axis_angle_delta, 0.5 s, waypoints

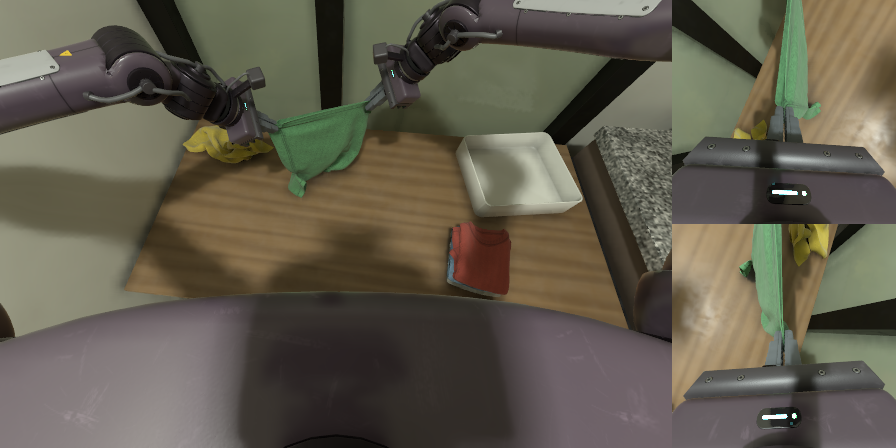R 651 -80 271, 23 48 -85, 88 27 39, 3. L 580 147 269, 46 -40 -79, -88 -26 -39, 2. Base. Head 0 64. Camera 119 1 721, 43 0 -90, 0 -100 0

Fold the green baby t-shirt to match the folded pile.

right position: -0.9 -0.8 -0.8; rotation: -0.88 0.48 0.01 1.2; gripper: 0.1
left position: -1.0 -0.8 -0.9; rotation: -0.02 0.75 0.67 0.7; gripper: 0.0
base: 0.0 0.0 0.0
